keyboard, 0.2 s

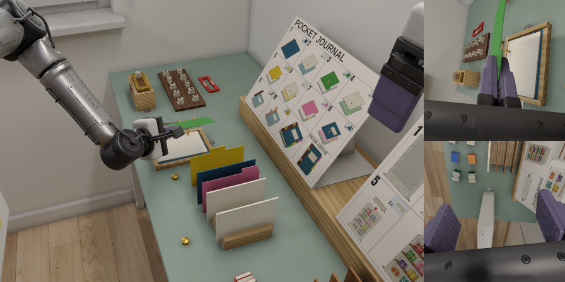R 219 225 358, -6 99 12, 82 -2 57, 94. L -111 610 808, 51 30 81, 15 89 -42, 1. Base. Camera 768, 0 62 78, 100 0 0

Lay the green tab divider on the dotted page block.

L> a12 f36 w28 i7 j2 x1
